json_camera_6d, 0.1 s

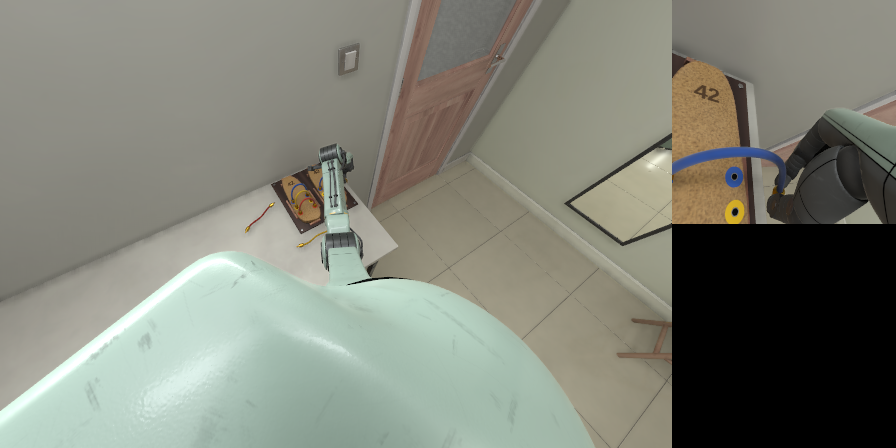R 38 -209 1012, 24 54 81, 14 -84 52, 1, tips 20 41 148, 22 69 149, 8 54 76, -14 51 68. Base. Head 43 60. Camera 1653, 0 -50 -87
{"arm": {"position": [0.038, -0.209, 1.012], "rotation": [-0.960, 0.010, 0.278, 0.141, -0.843, 0.520], "gripper": 0.001, "thumb": [0.020, 0.041, 0.148], "index": [0.022, 0.069, 0.149], "middle": [0.008, 0.054, 0.076], "ring": [-0.014, 0.051, 0.068]}, "base": [0.000, 0.000, 0.000], "head": [0.743, 1.049]}

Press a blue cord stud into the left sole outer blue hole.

{"arm": {"position": [0.028, -0.217, 0.999], "rotation": [-0.983, -0.143, 0.113, 0.180, -0.859, 0.480], "gripper": 0.000, "thumb": [0.022, 0.059, 0.142], "index": [0.024, 0.054, 0.143], "middle": [0.008, 0.055, 0.076], "ring": [-0.014, 0.052, 0.067]}, "base": [0.000, 0.000, 0.000], "head": [0.742, 1.049]}
